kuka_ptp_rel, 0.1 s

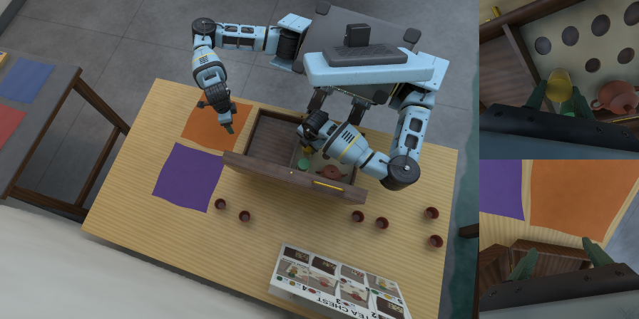R joints 149 68 -104 116 -72 94 102, 438 -331 136, -5 7 -100, -82 -58 0, 87. L joints 124 13 -85 116 92 -93 83, 373 -9 74, 1 -1 -100, 35 94 -1, 47. Torso joints 316. Base. Camera 865 98 1222, -26 -27 -93, -49 86 -11

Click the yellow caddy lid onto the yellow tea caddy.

L: PTP_REL {A1 0.09, A2 -0.03, A3 0.12, A4 -0.04, A5 0.15, A6 -0.10, A7 0.00}
L: GRIP(36.6)
